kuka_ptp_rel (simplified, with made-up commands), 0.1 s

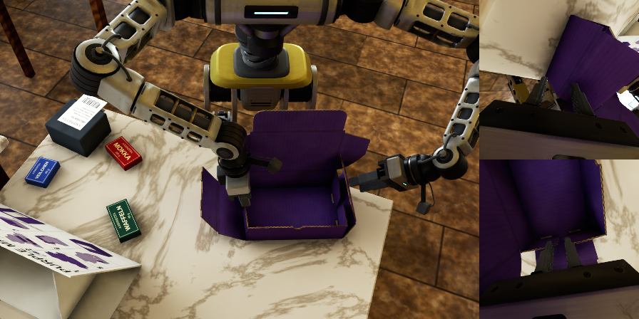R joints 96 28 -116 105 -88 56 -16, 400 -56 76, 0 18 -98, 100 1 0, 22. L joints 73 69 -101 97 -42 60 9, 367 220 76, -15 -76 -63, 21 -65 73, 46. Torso joints 422. Base. Camera 984 -91 987, -61 2 -80, 1 100 2

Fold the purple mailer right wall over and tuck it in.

R: GRIP(24.9)
L: PTP_REL {A1 2.32, A2 -1.92, A3 -0.73, A4 0.83, A5 -3.13, A6 1.25, A7 5.65}
L: GRIP(46.4)
